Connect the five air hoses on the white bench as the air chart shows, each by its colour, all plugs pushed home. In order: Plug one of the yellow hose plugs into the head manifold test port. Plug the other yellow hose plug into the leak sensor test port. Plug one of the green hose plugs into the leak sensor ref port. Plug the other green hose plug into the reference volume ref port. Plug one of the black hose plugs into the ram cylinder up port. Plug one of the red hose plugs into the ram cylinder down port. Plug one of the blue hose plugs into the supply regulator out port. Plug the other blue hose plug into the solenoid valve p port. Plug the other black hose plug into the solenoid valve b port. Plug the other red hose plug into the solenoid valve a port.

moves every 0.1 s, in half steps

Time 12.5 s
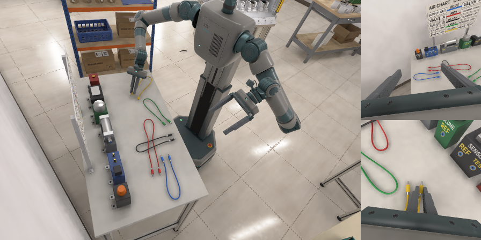C550 R461780529485588454405500531012e465700643 L571683401427560466465511593128e681702430

R444420532501546502500
R428448540498548501500e492468515
R421470543498548501500e495472516
R417486545498548501500
R417492545498550501500
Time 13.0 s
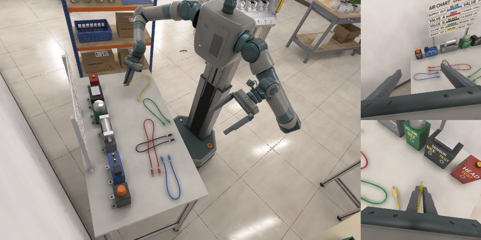C550 R447767536470587462421500561012e463694646 L572683401427560466465511593128e681702430

R416496548501550502500
R414498547501550502500
R410502548501548502500
R406508548498548501500
R407524546499544503500
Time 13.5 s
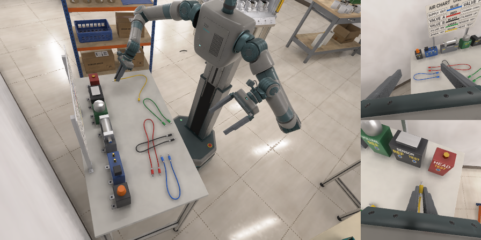C550 R431767545460587472443500582012e464694647 L572683401427560466465511593128e681702430

R417540539499538503500e501522484
R436548525501526502500e504530480
R460548513
R480534505
hold
